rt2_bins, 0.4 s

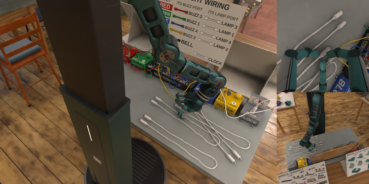R 245 -176 9, 10 54 -83, 93 26 28, 22, tips 0 -20 137, 17 10 136, -16 9 136. Base. Camera -417 -411 781, 57 43 -70, 60 -80 1

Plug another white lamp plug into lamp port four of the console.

0 128 128 127 128 128 128 225 128 131 128 126 127 129 130 127 128 128 128 128
